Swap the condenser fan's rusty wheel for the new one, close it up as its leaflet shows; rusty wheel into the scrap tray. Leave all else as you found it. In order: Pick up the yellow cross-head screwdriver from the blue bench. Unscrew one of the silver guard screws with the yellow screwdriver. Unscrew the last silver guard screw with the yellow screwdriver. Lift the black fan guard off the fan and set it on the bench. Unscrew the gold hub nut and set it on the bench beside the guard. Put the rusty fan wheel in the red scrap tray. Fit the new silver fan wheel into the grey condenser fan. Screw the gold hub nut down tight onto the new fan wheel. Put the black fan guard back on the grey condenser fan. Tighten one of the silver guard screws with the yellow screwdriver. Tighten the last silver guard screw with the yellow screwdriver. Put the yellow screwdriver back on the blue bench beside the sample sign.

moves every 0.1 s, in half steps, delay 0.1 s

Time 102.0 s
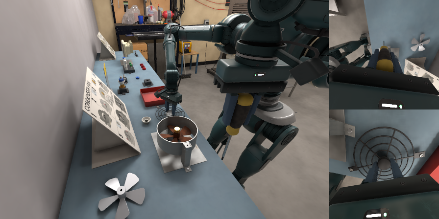C533 R505618424500600500426500567034e507525489 L536547317500600500400500496029e601503283

R500512500
R500510500
R500508500
R500508500
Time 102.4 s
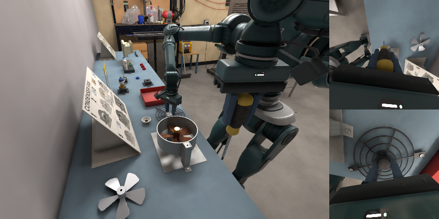C533 R505620424500600500426500567034e507526488 L536547317500600500400500496029e601503283

R500506500
R500504500e498494494
R500502500500500500500e498496492
R500502500
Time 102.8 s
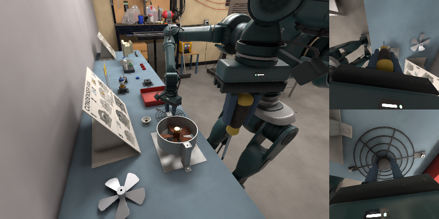C533 R505622424500600499426500567034e507526488 L536547317500600500400500496029e601503283

hold
hold
R500502500500500500518
hold
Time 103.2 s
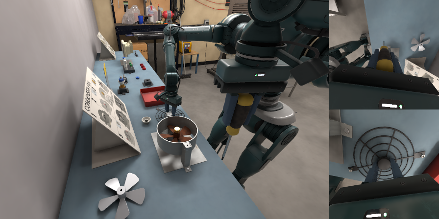C533 R505622424500600500426500567034e507526488 L536547317500600500400500496029e601503283

R500502500
hold
R500496500
R500472500502506500500
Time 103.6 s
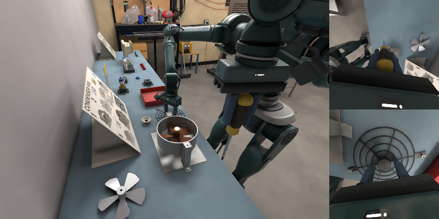C533 R505622424500600499426501567052e507526488 L536547317500600500400500496029e601503283

R500440498500516500492
R502408490500536500500
R502388480500554500500
R501382460500564500500e500440488
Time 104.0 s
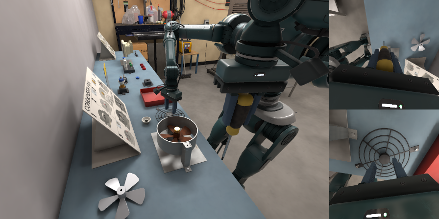C533 R505611424500600500435500576044e507521490 L536547317500600500400500496029e601503283

R503388440500568500500
R506404420500566500500
R508420406500566500500
R508442392500566500500
